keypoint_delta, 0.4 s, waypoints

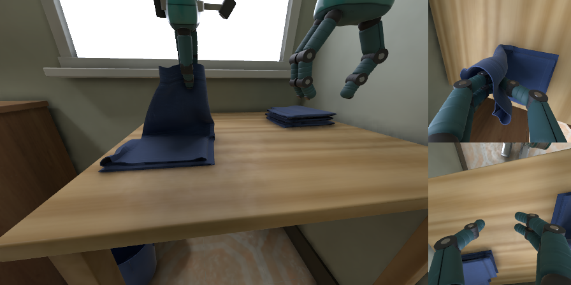R 185 8 249, 0 100 1, -100 0 0, 51, tips 0 -35 145, 12 34 146, -12 34 147. L -53 -4 329, -4 93 37, 11 37 -92, 0, tips 0 7 142, 12 -6 144, -12 -6 144. Base. Head 13 23. Camera 909, 0 38 92, 100 0 0

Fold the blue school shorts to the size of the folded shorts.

R500500500504500500495500500t500500500i500500500m500500500 L500501498502501497501497505t500476484i500520489m500520490
